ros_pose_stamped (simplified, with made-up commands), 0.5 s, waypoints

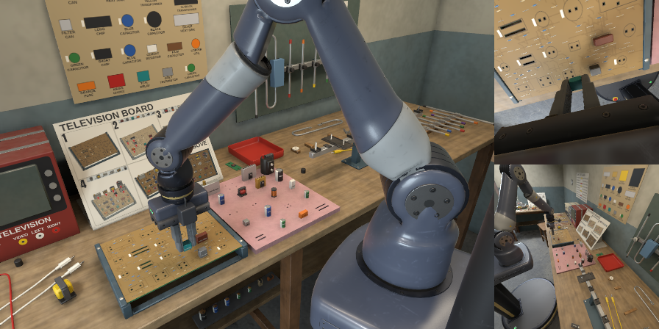R 444 193 78, 0 -1 -100, -28 -96 1, 19. Base. Camera -31 540 564, 57 -67 -47, -78 -63 -4
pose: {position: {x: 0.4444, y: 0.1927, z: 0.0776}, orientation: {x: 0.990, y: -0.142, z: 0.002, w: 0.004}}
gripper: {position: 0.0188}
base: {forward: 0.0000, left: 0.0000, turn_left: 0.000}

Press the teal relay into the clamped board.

pose: {position: {x: 0.4468, y: 0.2082, z: 0.0506}, orientation: {x: 0.990, y: -0.142, z: 0.003, w: 0.000}}
gripper: {position: 0.0000}
